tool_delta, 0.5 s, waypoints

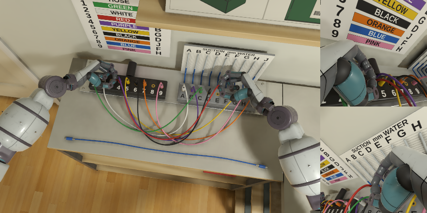R 215 950 432, -91 40 14, 15 -1 99, 0, tips 24 49 134, 29 66 136, 9 56 78. L -190 1021 494, 81 56 -16, -15 -6 -99, 0, tips 23 -49 135, 28 -66 136, 9 -56 78. Base. Camera 1094, -1 94 35, 100 1 0

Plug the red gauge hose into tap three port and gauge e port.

R500501501500500500501t502512493i501490494m500500499 L496498496501493500500t504477486i504521486m500500500 B500500500
